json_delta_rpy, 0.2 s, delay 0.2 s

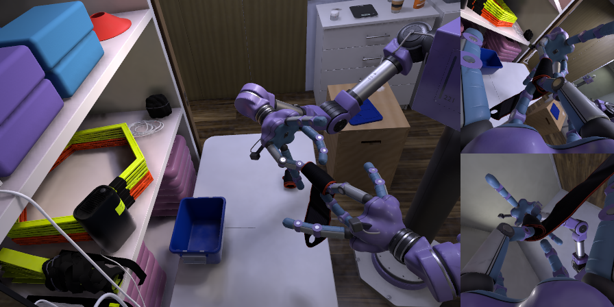R 681 -80 553, 0 98 -22, -100 0 0, 24, tips 0 -21 179, 146 0 157, 0 22 179, -146 0 158. L 705 -3 531, 0 -99 -14, 0 -14 99, 2, tips 0 10 181, 130 0 169, 4 -11 181, -131 0 169. Camera 1078 303 1140, -30 -66 -69, -83 54 -15

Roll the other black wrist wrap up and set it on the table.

{"right": {"position": {"x": 0.3, "y": -0.1, "z": -0.4}, "rotation": {"roll": -0.2, "pitch": -0.6, "yaw": 0.1}, "grip": 0.06, "thumb": {"thumb_x": 0.0, "thumb_y": 2.0, "thumb_z": 0.0}, "middle": {"middle_x": 0.0, "middle_y": -2.3, "middle_z": -0.3}}, "left": {"grip": 0.00}}
